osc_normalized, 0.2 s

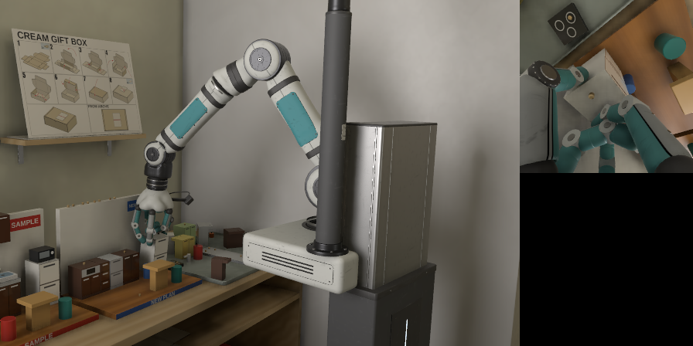R 555 184 120, 10 3 -99, -16 99 1, 46, tips 0 -47 147, -14 4 121, 13 20 148, -13 20 148, 20 7 92. Base. Camera -687 1110 534, 66 -74 -14, -74 -67 3

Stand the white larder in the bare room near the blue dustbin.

[0.000, 0.000, 0.000, 0.000, 0.000, 0.000, 0.16, 0.000, -0.270, 0.029, 0.000, 0.000, 0.000, 0.061, 0.126, 0.037, -0.067, 0.127, 0.038, 0.000, 0.000, 0.000, 0.000, 0.000, 0.000]
